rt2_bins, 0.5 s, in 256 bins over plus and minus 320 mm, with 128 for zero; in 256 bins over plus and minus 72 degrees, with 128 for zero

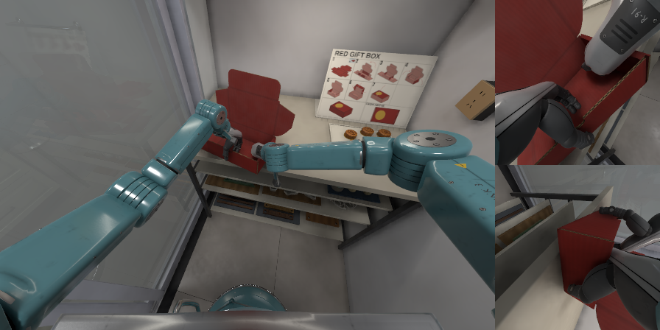R 627 -88 827, 61 -50 -61, 52 84 -16, 5, tips 15 38 123, 20 58 124, 5 57 123. L 623 63 824, -15 14 -98, -83 52 20, 52, tips 15 -12 124, 20 -80 125, 5 -79 125. Base. Head 0 50. Camera 162 1 1305, 64 0 -77, 0 -100 0

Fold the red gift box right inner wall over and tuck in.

0 128 128 132 125 129 128 255 128 128 128 128 128 128 128 128 128 128 128 128 128 128 128 119 128 128 128 128 128 128 128 128 128 128 128 128 128 128
